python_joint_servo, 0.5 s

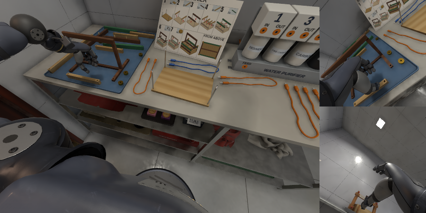R joints 137 20 -66 101 22 -77 69, 417 17 723, 98 20 -2, 1 6 100, 96, tips 15 -12 123, 21 106 124, 4 106 125, -13 107 122, -28 104 102. L joints 70 107 -68 114 89 -54 13, 411 510 103, 0 0 -100, -100 -4 0, 34, tips 15 -22 125, 21 -70 125, 4 -71 125, -12 -71 122, -27 -74 109. Torso joints 558. Base. Head 25 55. Camera 115 30 459, 52 24 -82, 42 -91 0
right.servo_j([2.395, 0.349, -1.160, 1.763, 0.389, -1.343, 1.213])
right.gripper.move(0.096)
right.move_thumb(0.015, -0.012, 0.123)
right.move_index(0.021, 0.106, 0.124)
right.move_middle(0.004, 0.106, 0.125)
right.move_ring(-0.013, 0.107, 0.122)
right.move_little(-0.028, 0.104, 0.102)
left.servo_j([1.230, 1.875, -1.189, 1.997, 1.553, -0.946, 0.223])
left.gripper.move(0.034)
left.move_thumb(0.015, -0.022, 0.125)
left.move_index(0.021, -0.070, 0.125)
left.move_middle(0.004, -0.071, 0.125)
left.move_ring(-0.012, -0.071, 0.122)
left.move_little(-0.027, -0.074, 0.109)
torso.move(0.558)
base.move(0.000, 0.000, 0.000)
head.move(0.429, 0.961)

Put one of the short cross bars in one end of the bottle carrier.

right.servo_j([2.395, 0.351, -1.160, 1.765, 0.389, -1.345, 1.214])
left.servo_j([1.212, 1.917, -1.338, 1.785, 1.727, -0.793, -0.095])
left.gripper.move(0.032)
left.move_thumb(0.015, -0.023, 0.124)
left.move_index(0.021, -0.071, 0.125)
left.move_middle(0.004, -0.070, 0.125)
left.move_little(-0.027, -0.073, 0.109)
head.move(0.431, 0.959)
